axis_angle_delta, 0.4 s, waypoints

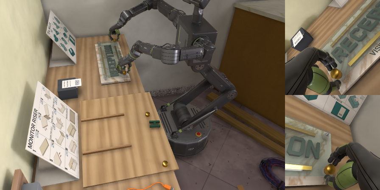R 517 -412 69, -1 0 -100, 92 -40 -1, 30, tips 15 24 124, 24 69 125, 6 69 125, -10 40 66, -21 39 59. L 512 59 68, -1 -1 -100, -97 24 0, 30, tips 15 -24 125, 24 -70 126, 6 -69 125, -10 -40 66, -21 -39 59. Base. Camera 689 1367 984, -17 -74 -65, -98 21 1

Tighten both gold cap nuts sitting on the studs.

right position: 0.0 -0.2 -0.1; rotation: 0.00 -0.01 1.00 35.9; gripper: 3.0; thumb: 0.0 0.0 0.0; index: 0.0 0.0 0.0; middle: 0.0 0.0 0.0; ring: 0.0 0.0 0.0; little: 0.0 -0.1 -0.1
left position: 0.1 -0.1 0.0; rotation: 0.01 0.00 1.00 36.0; gripper: 3.1; thumb: 0.0 0.0 0.0; index: 0.0 0.0 0.0; middle: 0.0 0.0 0.0; ring: 0.0 0.0 0.0; little: 0.0 0.0 0.0
